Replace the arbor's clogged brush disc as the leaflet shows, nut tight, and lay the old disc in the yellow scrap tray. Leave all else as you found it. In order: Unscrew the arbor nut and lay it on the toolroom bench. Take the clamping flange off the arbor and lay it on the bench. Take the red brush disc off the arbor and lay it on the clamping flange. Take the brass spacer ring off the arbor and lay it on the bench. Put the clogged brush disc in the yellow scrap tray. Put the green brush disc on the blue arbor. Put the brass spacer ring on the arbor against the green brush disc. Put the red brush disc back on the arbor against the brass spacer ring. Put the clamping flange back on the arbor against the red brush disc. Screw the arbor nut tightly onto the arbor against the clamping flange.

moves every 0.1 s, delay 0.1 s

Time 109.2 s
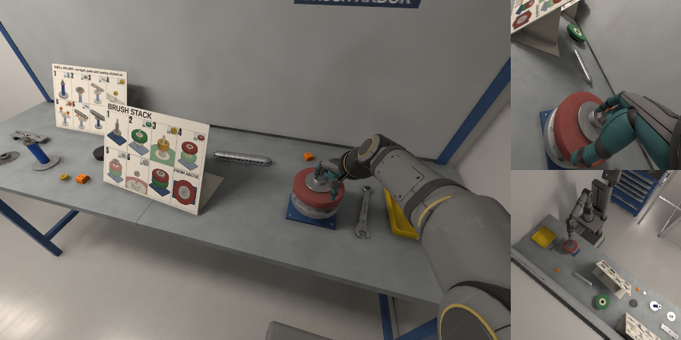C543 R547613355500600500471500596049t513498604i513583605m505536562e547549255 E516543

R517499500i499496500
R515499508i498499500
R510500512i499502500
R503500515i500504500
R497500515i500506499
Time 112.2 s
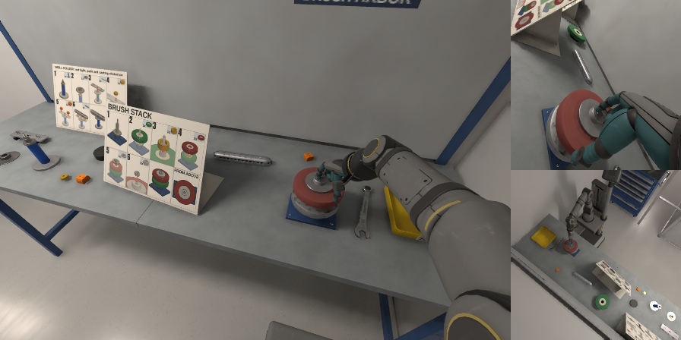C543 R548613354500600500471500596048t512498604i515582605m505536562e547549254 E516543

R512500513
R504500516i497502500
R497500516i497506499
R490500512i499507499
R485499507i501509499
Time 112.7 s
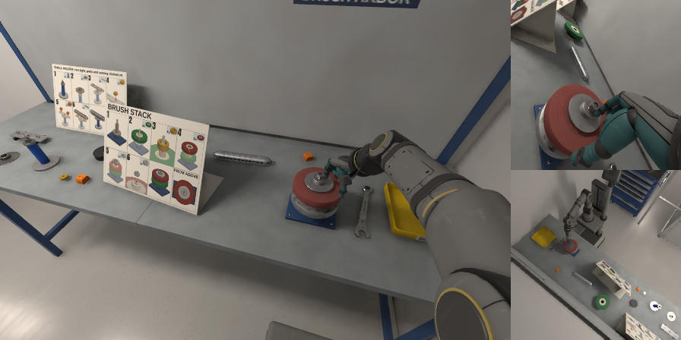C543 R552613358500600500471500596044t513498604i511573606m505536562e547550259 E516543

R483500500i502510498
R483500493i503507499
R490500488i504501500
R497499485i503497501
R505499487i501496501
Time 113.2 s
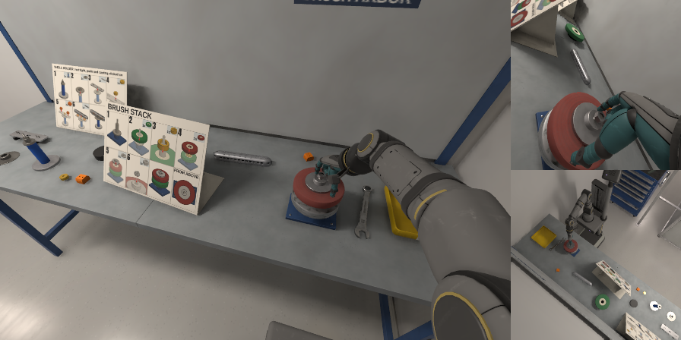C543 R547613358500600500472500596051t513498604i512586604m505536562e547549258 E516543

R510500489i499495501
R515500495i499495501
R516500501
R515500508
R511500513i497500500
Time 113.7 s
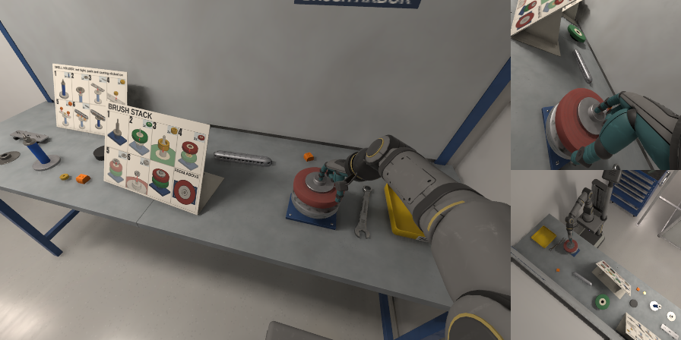C543 R550612354500600500471500596047t513498604i515579606m505536562e547549255 E516543

R504500516i497502499
R498500516i497506499
R490500512i499507499
R486500508i501506499
R486500509i502503499
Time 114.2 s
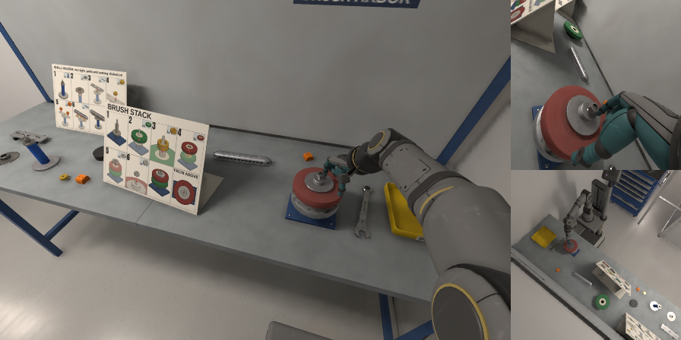C543 R551612359500600500472500596048t513498604i510580605m505536562e547550260 E516543

R490499514i503500500
R493498519i502499500
R495499520i501498501
R496499514
hold
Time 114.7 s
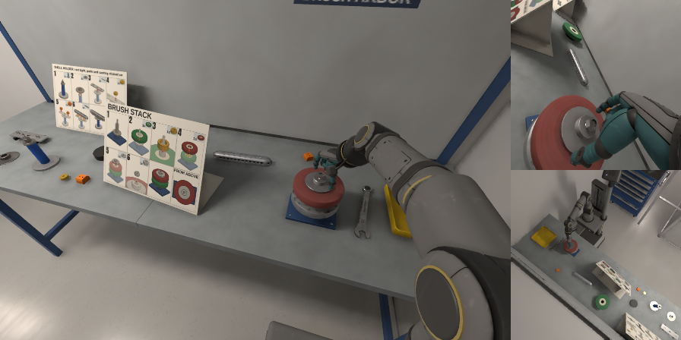C543 R547612365500600500471500596049t512498604i513582605m505536562e547551265 E516543

hold
hold
Rt500503500i500498500
R502500500500498500500t500509500i500492500
R502500500500496500500t500512500i500489500
R502500500500495500500t500512500i500489500
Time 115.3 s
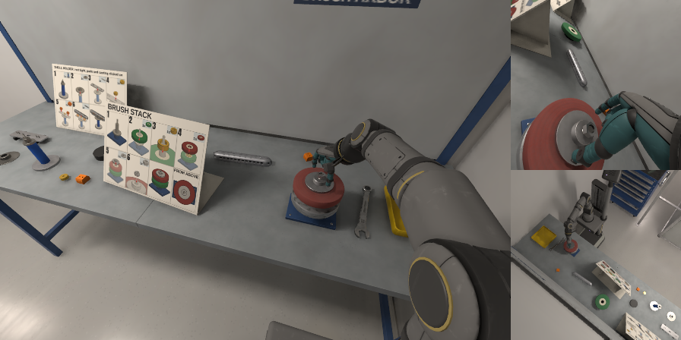C543 R546612367500600500471500596043t512501604i513578606m505536562e546551266 E516543

R501500500500494500500t500511500i500489500
R501500499500495500500t500509500i500489500
R501500500500495500500t500509500i500488500
R501500500500496500500t500509500i500487500
R501500500500496500500t500510500i500493500
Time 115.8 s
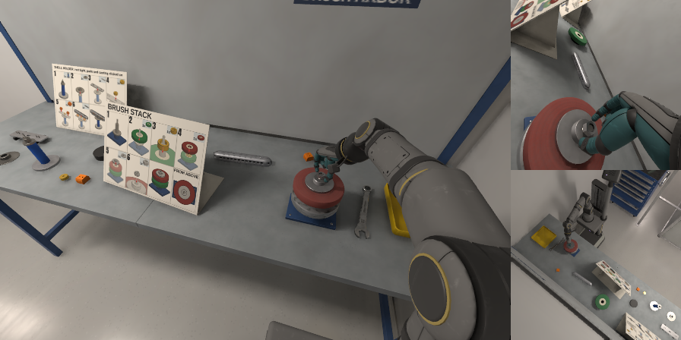C543 R547612367500600500463500593016t512519605i513558606m506536562e547552267 E516543

R501500500500496500500t500509500i500493500
R501500500500497500500t501500499i501495498
R501499500500497500500t501503498i502490496m500500498
R501499500500497500500t501508496i502486494m500500497
R501496499t501509497i502487496
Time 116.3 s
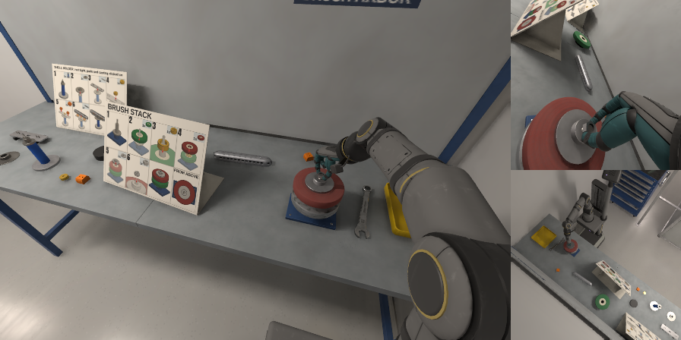C543 R547612367500600500459500591008t513524604i513553605m506536562e547552268 E516543

R501494499t501511497i502487496m500500497
R501492499
R501492499m500500497
R501493499i502487496
hold
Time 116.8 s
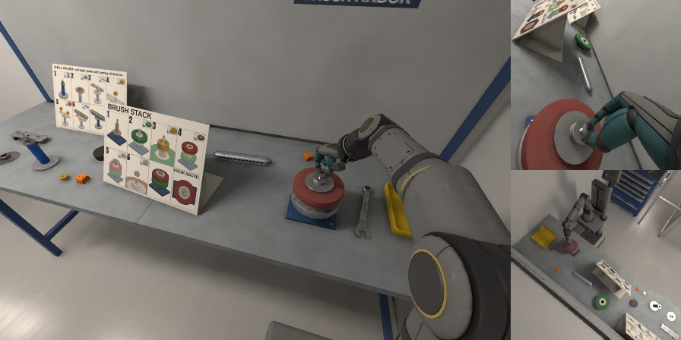C543 R547610367500600500457500590006t513525604i513551605m506537557e547552268 E516543

R501498500m500500498
hold
hold
R483501510500507500500m500501498
R465503519500514500500
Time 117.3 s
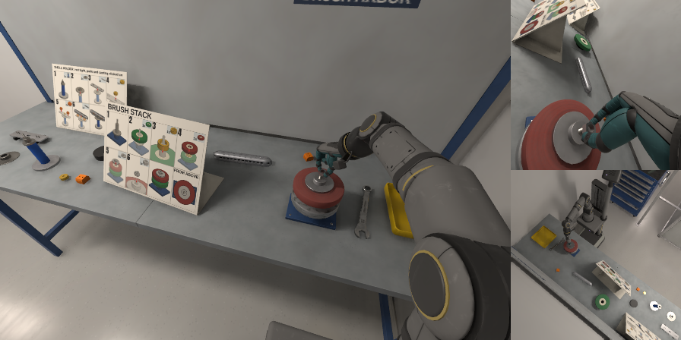C543 R547609367500600500457500590007t513525604i513551605m506537554e547552268 E516543

R450506526500520500500
R449509526500522500500
R454515524500522501500e475509518
R460523521501522501500
R468534517501522500500
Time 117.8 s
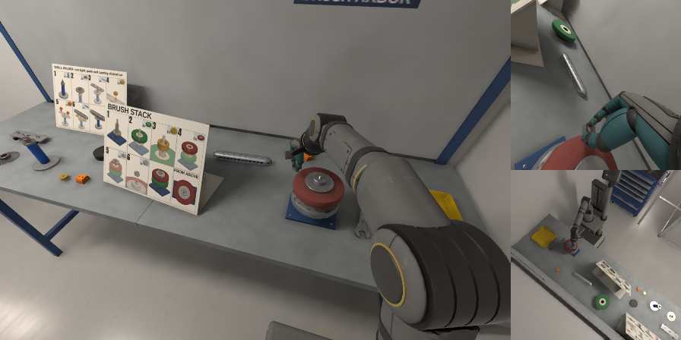C543 R527613377500600499485501599007t513525604i513551605m506538553e541554273 E516543

R475543513501522500500
R480551510500522500500
R483555509500521500500
R484557508500521500500
R486555508501521500500
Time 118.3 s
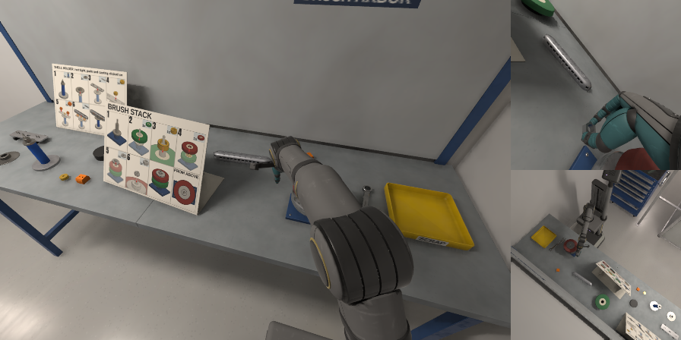C543 R517633382500600499517501599007t513524604i513551605m506538553e528561281 E516543

R489548506501517500500
R493538504501511500500
R497529502
R500522501
R501514500
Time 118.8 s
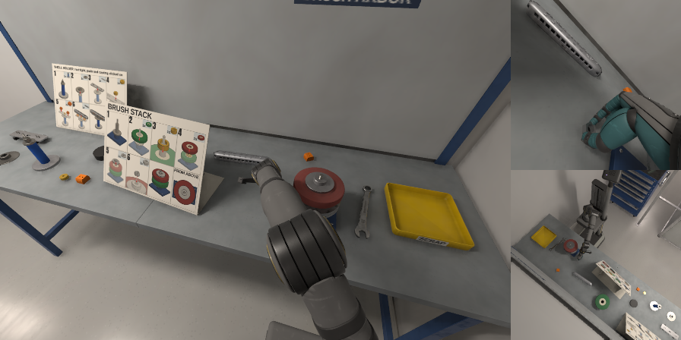C543 R513652384500600500535500594007t513525604i513551605m506538553e516571288 E516543

hold
hold
hold
Rt501509498i502491497
R501501500500499500500t500503499i500497499
R501501500500498500500t500499500i500501500
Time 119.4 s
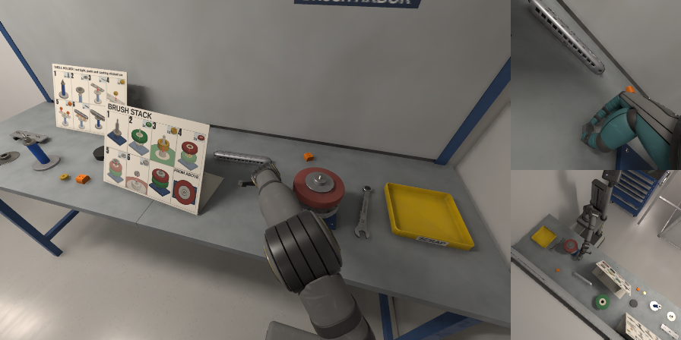C543 R513654384500600501535500594007t513524604i513551605m506538553e515573289 E516543

R500501500499497500500t500499500
Rt500499500i500503500
R501498500499498500500t500498500i500503500
R502484499500498501500t501495500i500509500m500500501
R504467499501499502500t501488500i500516500m500500503
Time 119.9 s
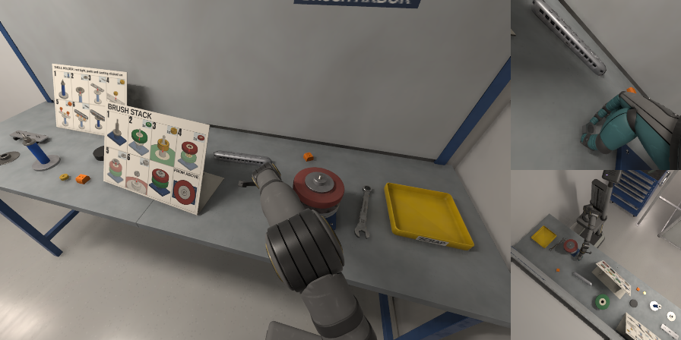C543 R512654384500600500533500595011t512521604i513553605m506538553e516573289 E516543

R510450496502499506500t500484500i500518500m500500505
R516443493503500510500i500513500m500500505
R521439490504500514500t500494500m499500505
R524438489505500516500t500498500m499499504
R526440488505500517500m500499503
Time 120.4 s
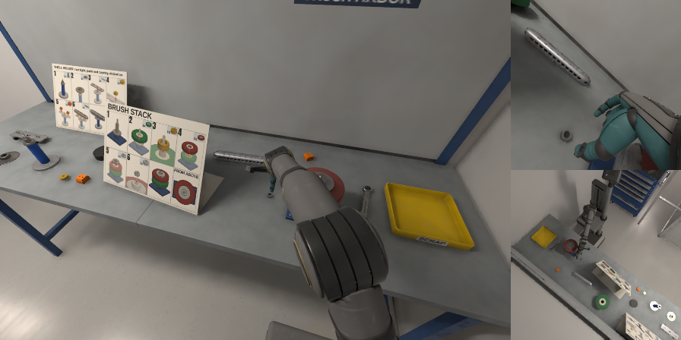C543 R516635383490599503531500595037t513506604i513573605m505537559e525562282 E516543

R528445487505500517500
R535455484505500517500m500500501
R541466480505500516500
R550480476506500517500
R555491474506500517500
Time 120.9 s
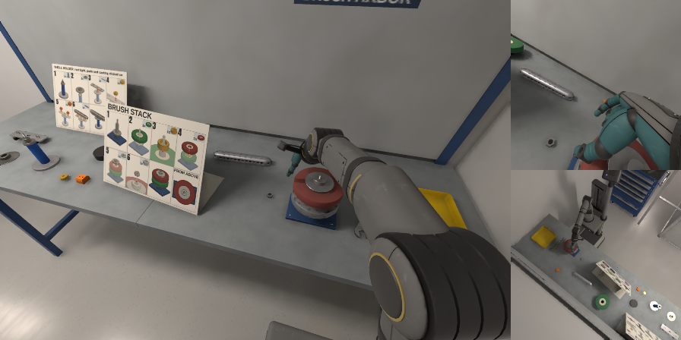C543 R528613377466593511532500595037t513505604i513573605m505537562e541552269 E516543

R559499473505500516500
R555502474505499515500
R536507483504499511500
R514512493
R495517501500500502500
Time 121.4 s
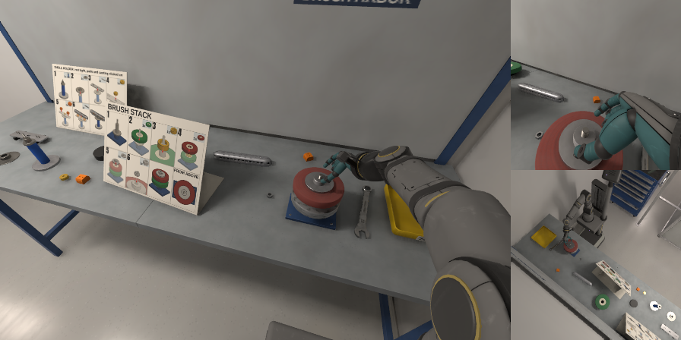C543 R550611366446582519532499595037t513505604i513573605m505537562e548550261 E516543

R488518504
R490513503
hold
hold
hold
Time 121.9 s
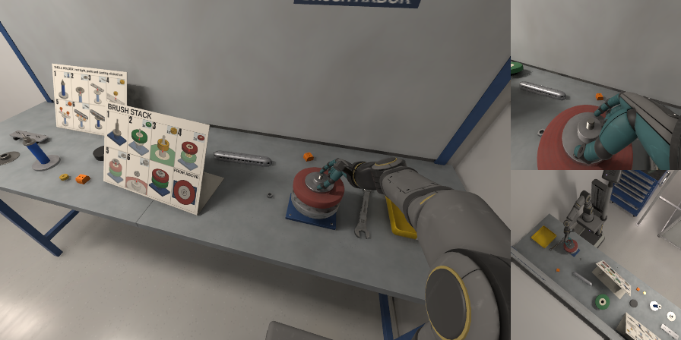C543 R547617366444581519532500595037t513505604i513573605m505537562e548550263 E516543

R501500501500500501500t500503500i500496500
R501501501501500502500t500509500i500491500
Rt500512500i500487500
R500501500501500502500t500511500i500488500
Rt500509500i500495500
R500501500500500502500t500499500
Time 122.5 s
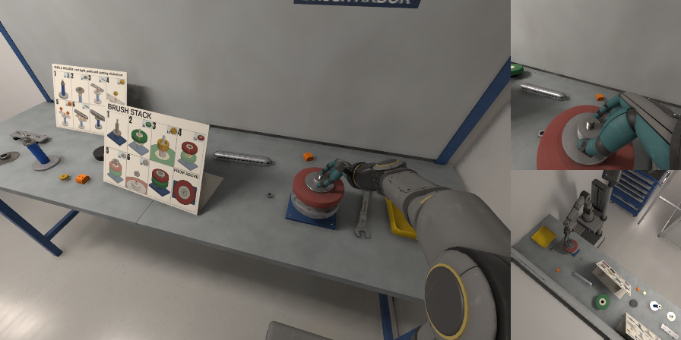C543 R547617367443580520532500595022t513515604i513562605m505537562e548551263 E516543

R500501500500500502500t500506499i501490498m500500498
R500500500501500502500t501514497i502482496m500500497
R500496500t501516496i502482495
R501490499t501519495i502480494m500500497
R501477500500500501500
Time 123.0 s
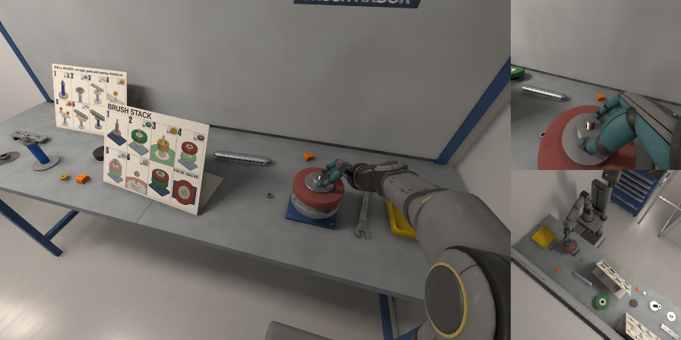C543 R547617367441578520532500595019t513516604i513561605m505537560e548551263 E516543

R501467499m500500497
R501464500
R498471498500499500500
R481481493500495500500t503518496m500500498
R461489486500492500500
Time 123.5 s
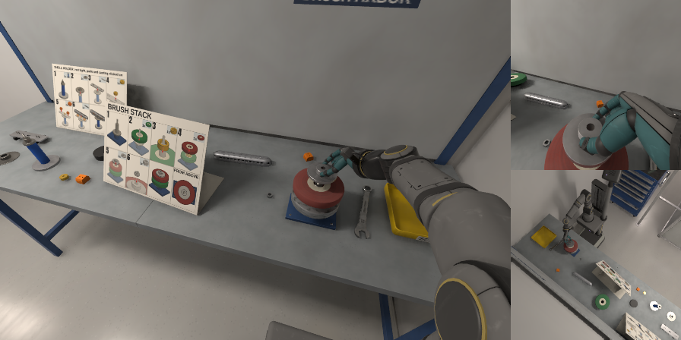C543 R547606367440578520532500595019t512517604i512560605m505537556e548550259 E516543

R446493480500489500500
R442496478500488500500m500501498
R444500479500488500500
R448506481500488500500
R455517484500488500500
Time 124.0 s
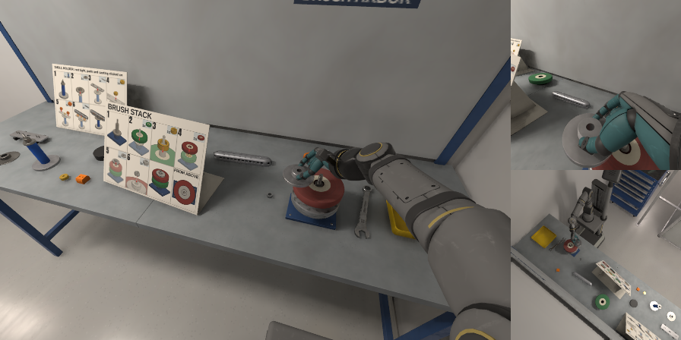C543 R527603359438578511518500598019t513517604i512560605m505537553e547549252 E516543

R462530487499487501500
R470543490499487501500
R477552493500487501500
R480557494500488500500
R482560494500488500500
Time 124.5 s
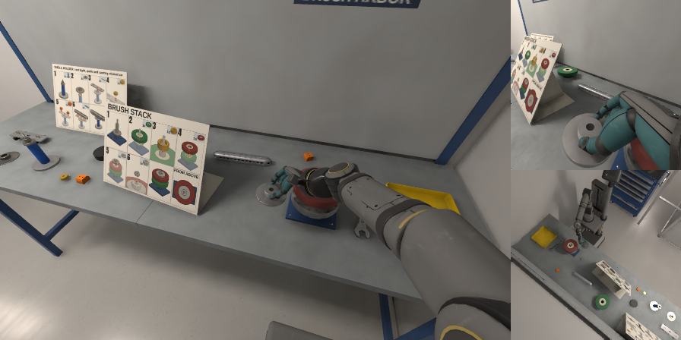C543 R510616353437578499499500600020t513517604i512560605m505538553e545549256 E516543

R482560494500488500500e489511540
R483559494500489500500t501519496
R486551496501491500500
R491541497501494500500
R496530498
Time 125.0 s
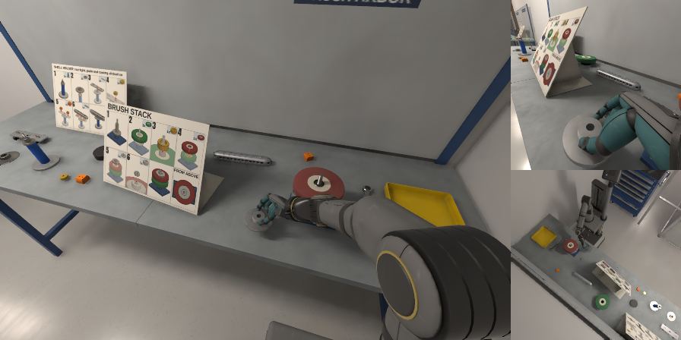C543 R501644350438578488481500598020t512517604i512560605m505538553e541555275 E516543

R499523499
R500514500
R501507500
hold
hold
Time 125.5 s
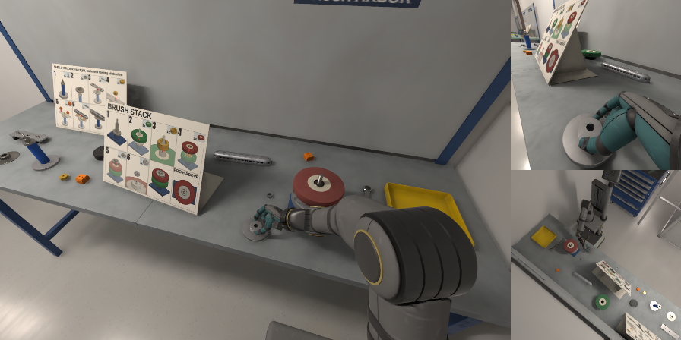C543 R500652349438578487479500598020t512517604i512560605m505538553e540557280 E516543

hold
Rt501510498i502490498
R501500500500501500500t499500500i500499500
R501500500500502500500t500499500i500501500
R501499500500503500500t500499500i500501500
R501499500500503500500t500498500i500502500
R502497500500503500500t500497500i500502500
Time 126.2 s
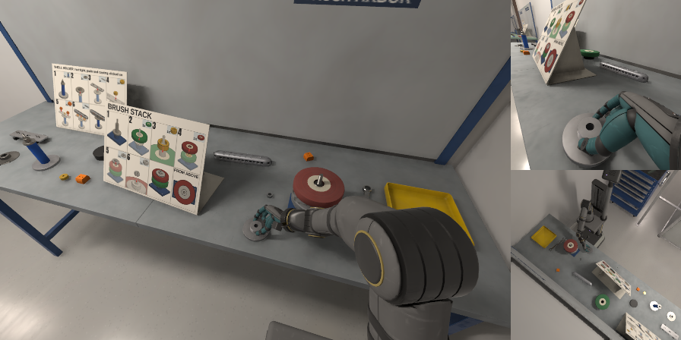C543 R501652349438578489482500598023t512515605i512562605m505538553e540557279 E516543

R510488501t500492500i500508500m500499503
R518477502498503501500t500491500i500510500m500499506
R524469498495508505500m500499506
R524467492491514509500i501504500m500500505
R520469485487521513500m500500504
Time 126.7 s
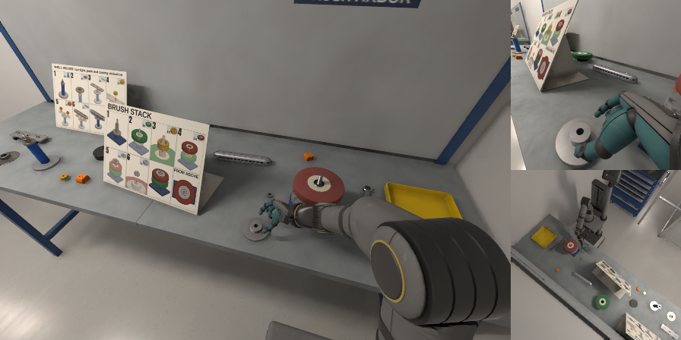C543 R507643349434574491491504600037t512505605i512573605m505536559e542553271 E516543

R519470481484526515500
R518472479482528516500
R519473479481529516500
R520476480481528517500
R523480482482529517500
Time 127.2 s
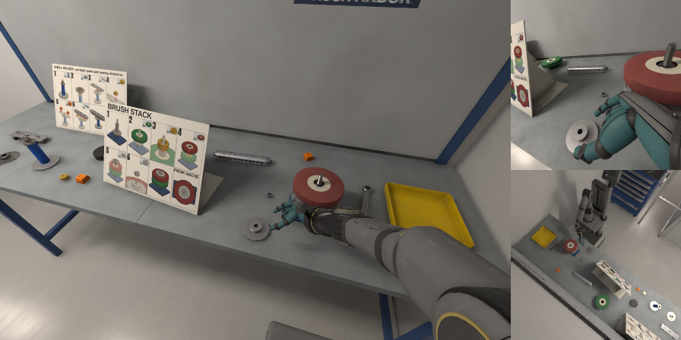C543 R514631341419558504524527593038t512504605i513573605m505536562e546549256 E516543

R527484485482529517500
R530488487482529517500
R533492490481529517500
R535496491481529517500
R538499493481529517500
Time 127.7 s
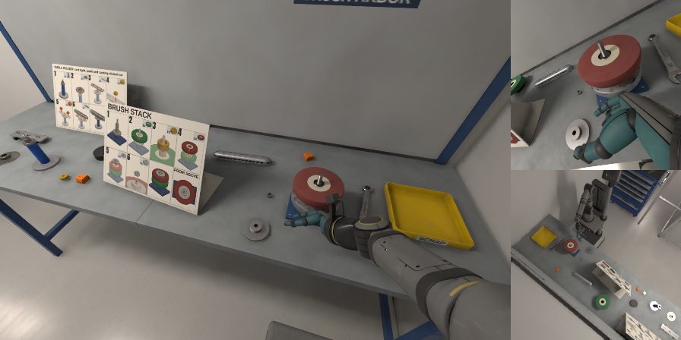C543 R525624336413540528548559565038t512504605i513573605m505536562e548549239 E516543

R539501494482529517500
R539501495482529516500
R538501496482529516500
R537500500481529516500
R535500505481530517500
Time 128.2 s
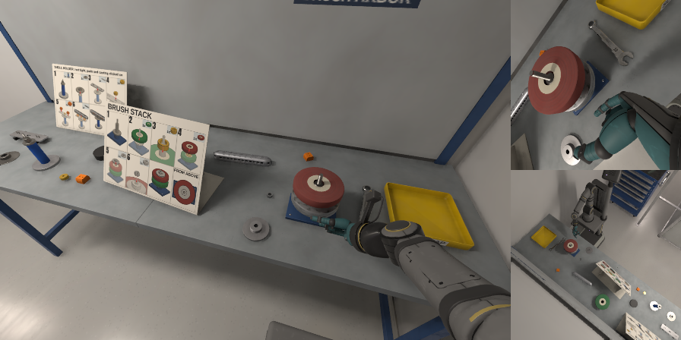C543 R542624334422531555550583524038t512504605i513573605m505536562e545550235 E516543

R532500512481530517500
R530500518482530517500
R529500523482529517500
R527500524483528516500
R519500518488520511500
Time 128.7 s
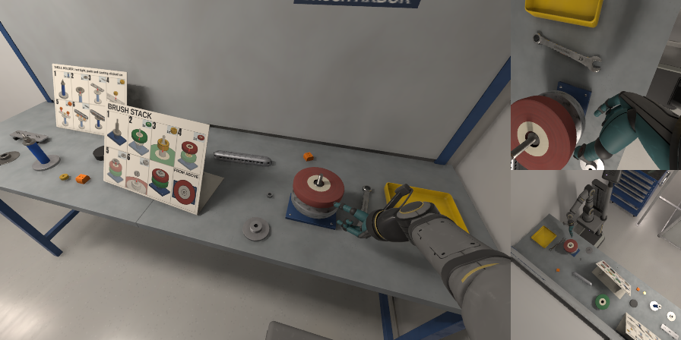C543 R558624342446532578524594478038t512504605i513573605m505536562e546549246 E516543

hold
hold
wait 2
Ri500501500m500500501
Rt501497500i501505500m500501510
Rt501491500i503511500m499508527
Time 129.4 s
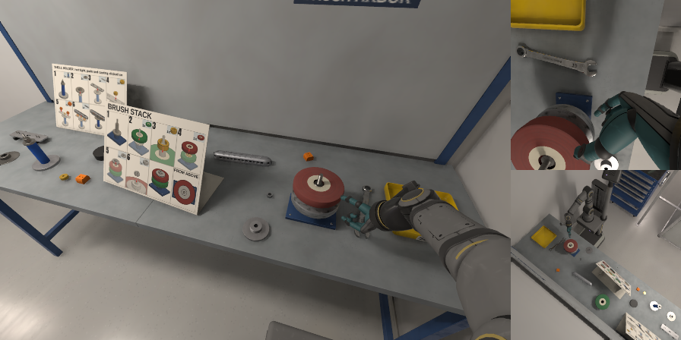C543 R560624344452534581518594471038t512504605i513573605m505536562e547549249 E516543

Rt500487499i504513499m498532539
Rt500488498i504511498m499550531
Rt500493499i502506499m500538516
Rm500523502
Rm500511499
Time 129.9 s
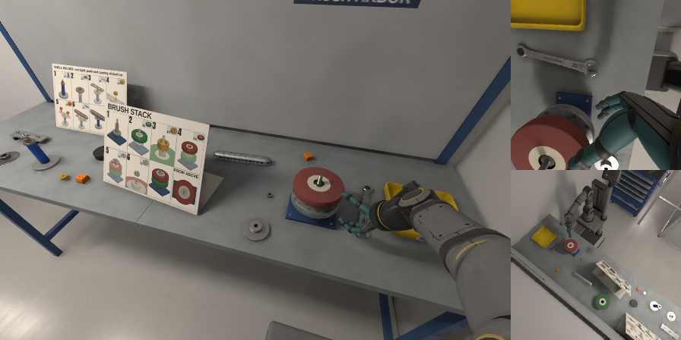C543 R560624344452534581518594471080t513489603i518590604m504581606e547549249 E516543

hold
R500500502t500505501i500491501m500493500
R499499503t500511501i500488501m500488500
R498499505t500515501i500488500m500488500
R498499506t500513500i500488500m500488500
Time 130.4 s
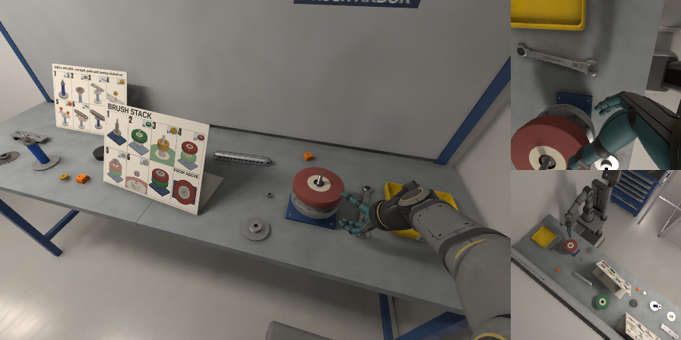C543 R560624345452534581518594471074t513494604i517581605m504581605e547549249 E516543

R497500506t500511500i500494500m500490500
R497499506t500506500i500494500m500495500
R496499508i500498500m499500500
R494499511t500508500i500494500m500498500
R492500515t500501500i500499500m500499500
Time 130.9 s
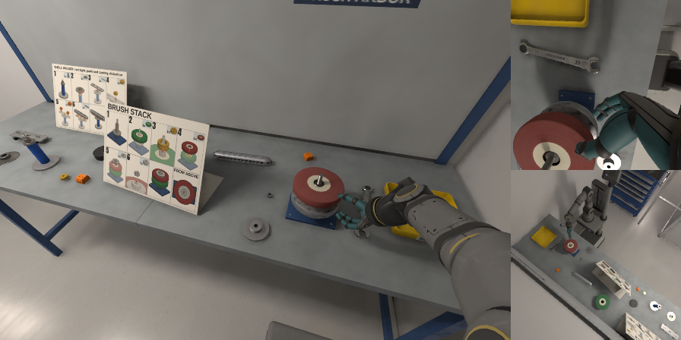C543 R558624348452534581518594471047t513510604i517569605m503570605e547549251 E516543

R490500518t500508499i500494499m500496499
R492500516t500498500i500501500m500499500
R495500510
hold
hold
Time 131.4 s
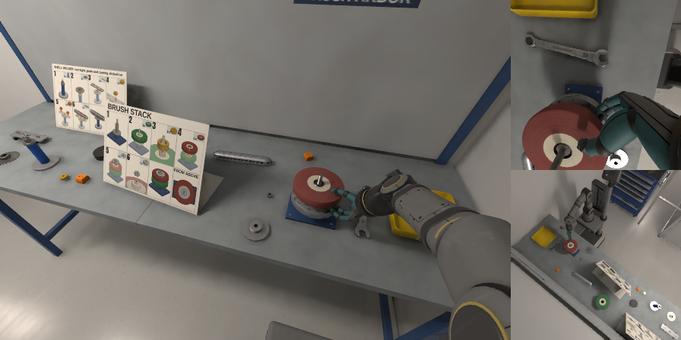C543 R555624353452534581518594471042t513513604i517567605m503567605e548549255 E516543

hold
R501501500501500501500t500506500i500494500m500494500
Rt500511500i500489500m500489500
R501502500502500501500t500512500i500488500m500488500
R500501500503500502500m500499500
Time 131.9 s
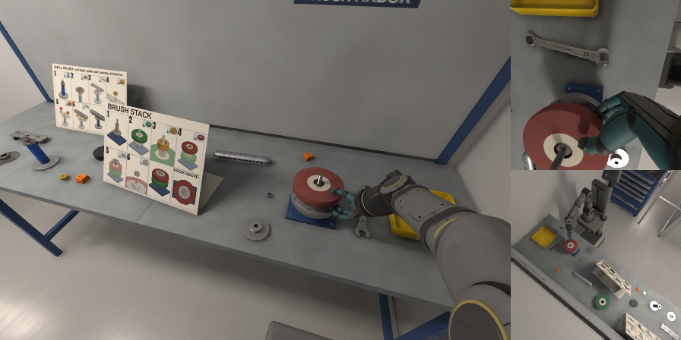C543 R555624353451533581517594472030t513518605i517561605m503561606e548549255 E516543

R500501501503500502500t500503499i500498499m500500499
R500501501503500502500t501512496i500493498m500497498
R500502501503500502500t502522492i500486495m500493497
R500502500504500503500i500485495m500493497
R500502500507500505500t502523492i499482494m500489497
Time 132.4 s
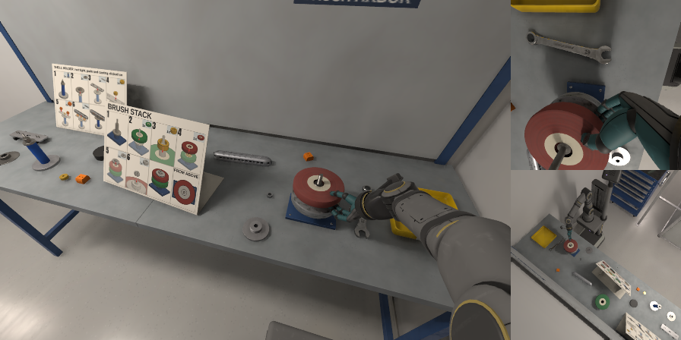C543 R554625354450527582514596477023t513523604i518559605m503560605e548549255 E516543

R501501500511500506500
R501502499513500507500
R502501500514500508500t502524491i500483495m501491498
R501501500513500508500
R502499500513500508500
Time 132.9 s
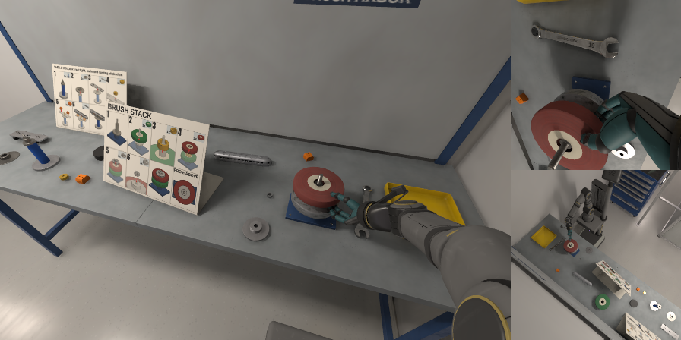C543 R554625353449510585505600492022t513522604i517557604m503557605e549549255 E516543

R501499500512500507500
R501498500512500507500
R501493500509500505500
R501485500
R501473501501500501500
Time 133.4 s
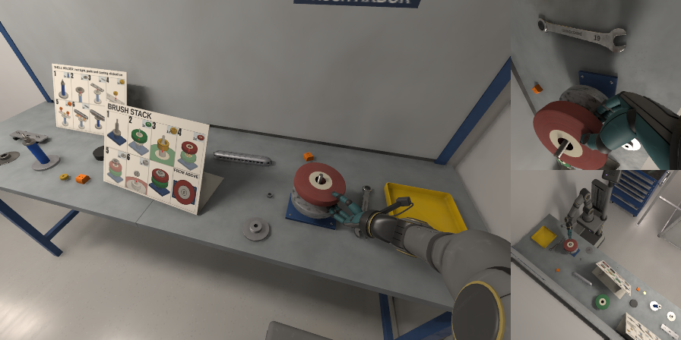C543 R555624353449492585496600507022t513522604i518556604m504557605e550550257 E516543

R500464500498500499500
R500457500496500498500
R497453499495499497500
R483457495495495496500
R466467490495490496500
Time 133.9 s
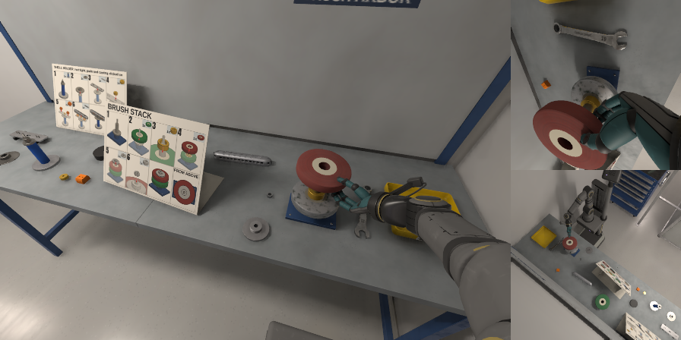C543 R554608353448497585499600502022t513522604i518556604m504557605e546549248 E516543

R455485487496486496500t502526490i499486496m500493498
R452502487496484497500
R454520488497483497500
R455532488497483497500
R456539488497484496500
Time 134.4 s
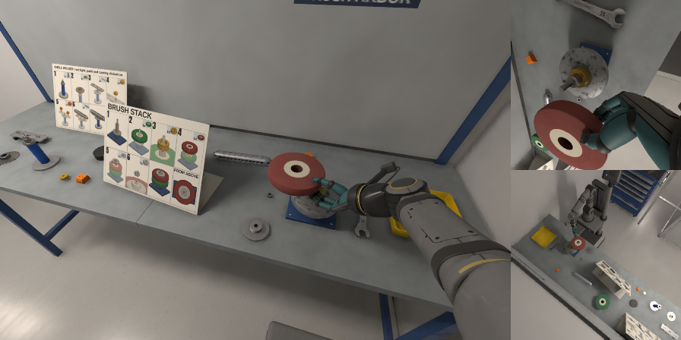C543 R535606347432506573505600496022t513522604i517557605m503557605e543549242 E516543

R456541488496484496500
R457541488496484496500
R459538489496485497500
R472526491498489498500
R486513495
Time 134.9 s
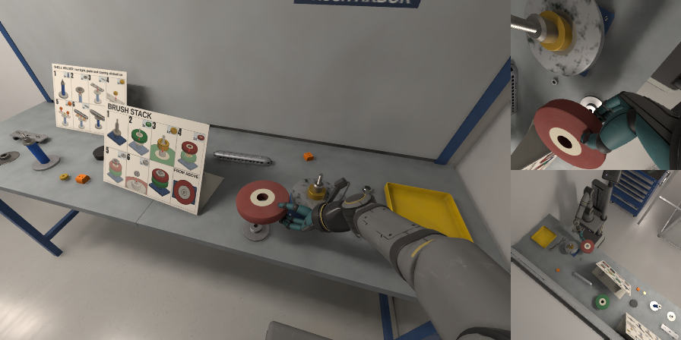C543 R515624341417515554513599492022t513522604i517557605m503557605e545549249 E516543

hold
hold
hold
R501513501499500497500
R500526500499500494500
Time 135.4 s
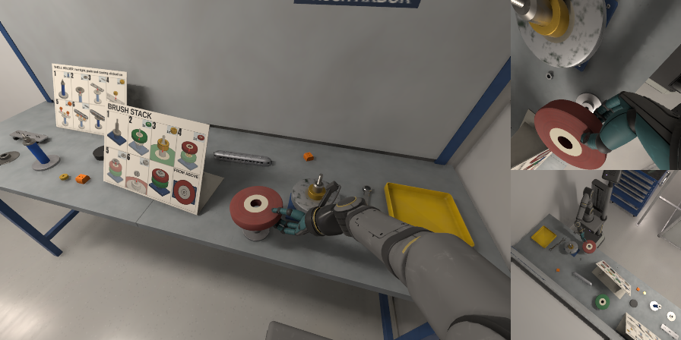C543 R513627341416516552514599492022t513522604i517557605m503557605e545549251 E516543

R500534500498500493500
R500530500499500494500
R501523500t501524490i501484495
R501518500
R501514500
